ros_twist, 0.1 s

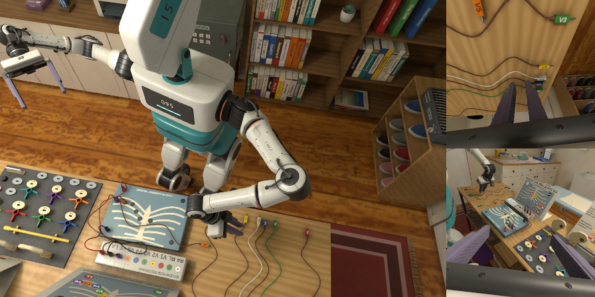R 309 -431 353, 42 79 -44, 88 -47 0, 128. L 322 383 91, -24 51 -83, -90 -43 0, 20. Base. Camera 639 459 1145, -48 -24 -84, -47 88 2

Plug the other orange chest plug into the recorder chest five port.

right_twist: {linear: {x: 0.000, y: 0.000, z: 0.000}, angular: {x: 0.00, y: 0.00, z: 0.00}}
right_gripper: {position: 0.128}
left_twist: {linear: {x: 0.093, y: -0.095, z: 0.129}, angular: {x: 0.08, y: 0.05, z: -0.15}}
left_gripper: {position: 0.020}
cmd_vel: {linear: {x: 0.000, y: 0.000}, angular: {z: 0.00}}
